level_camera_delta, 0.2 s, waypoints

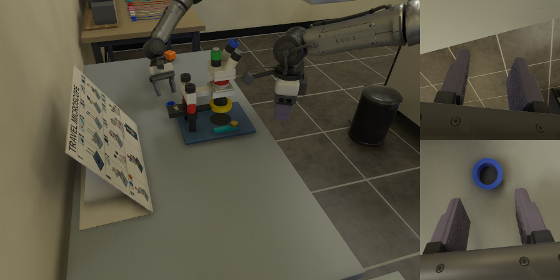R -181 644 1090, 25 82 -51, -90 0 -44, 53. L 187 461 683, 0 100 0, 19 0 98, 44. Base. Camera 694, 0 64 77, 100 1 0

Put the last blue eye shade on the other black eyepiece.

R501503497500500500500 L500500500
